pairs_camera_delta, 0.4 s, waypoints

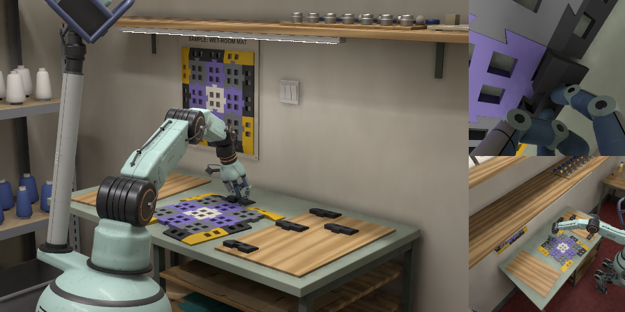R 19 148 2473, 25 87 42, 76 -44 48, 23, tips 0 29 103, 13 6 147, -14 7 147. Base. Camera 749, 0 -97 -23

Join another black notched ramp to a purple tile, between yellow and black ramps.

position x=+1 y=+12 z=+3 rotation rx=+0.4 ry=+0.3 rz=-0.3 grip=-15 thumb thumb_x=+0 thumb_y=+0 thumb_z=-1 index index_x=-14 index_y=-2 index_z=-6 middle middle_x=+12 middle_y=-1 middle_z=-5 | base forward=+0 left=+0 turn_left=+0.0
